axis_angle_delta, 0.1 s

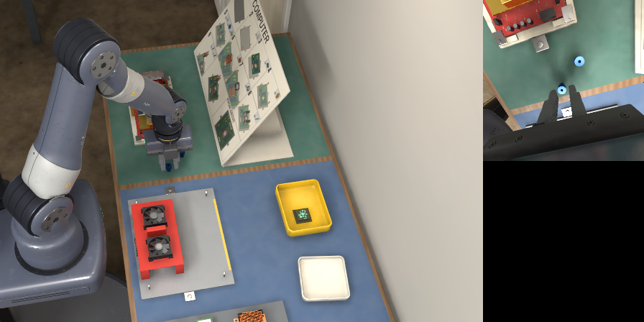R 356 187 854, 0 -1 -100, 100 0 0, 22. Base. Camera 236 -845 2269, 17 57 -80, 98 -21 6

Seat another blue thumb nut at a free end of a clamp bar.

position: -0.1 0.0 -0.9
base: 0.0 0.0 0.0
